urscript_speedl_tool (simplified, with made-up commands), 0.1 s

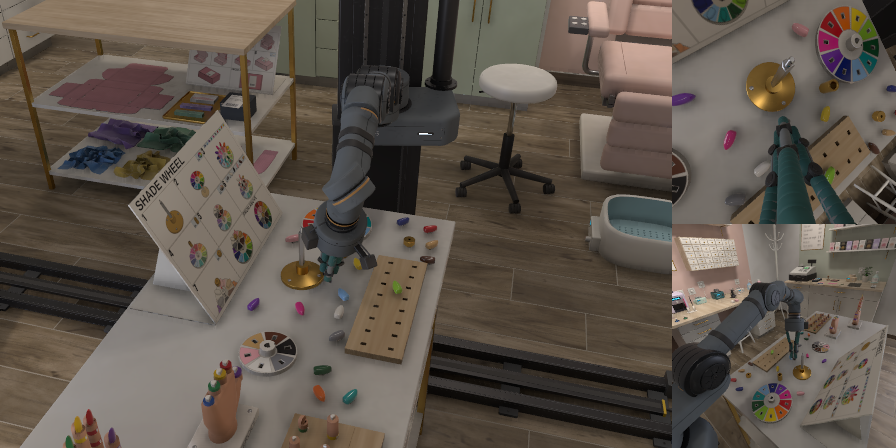R -5 928 1174, -12 92 38, 12 -36 92, 12. Base. Camera 985, 1 57 82, 100 -1 0

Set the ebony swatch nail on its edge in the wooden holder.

speedl(in_tool([-0.247, 0.038, 0.011, -0.43, -0.50, -1.40]), a=5)
rq_move(254)
set_base([0.000, 0.000, 0.00])
